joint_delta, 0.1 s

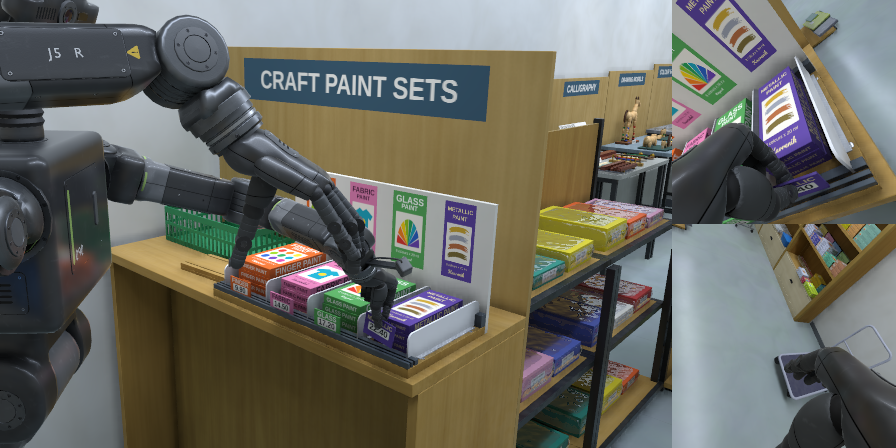R joints 4 122 18 119 106 -61 39, 384 -328 404, 0 0 -100, 100 0 0, 96, tips 15 -12 123, 21 106 124, 4 106 125, -13 107 122, -28 104 102. L joints 70 27 -81 83 35 -101 104, 561 205 94, 0 7 -100, -60 -80 -6, 0, tips 15 -41 124, 16 -54 125, 7 -45 63, -10 -43 56, -22 -41 51. Torso joints 379. Base. Camera 376 -965 613, 8 96 -26, 100 -7 2

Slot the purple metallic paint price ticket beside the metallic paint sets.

Rt500500500 L501488494485498488496500t501489496i501511496m500501500r500500500l500500500
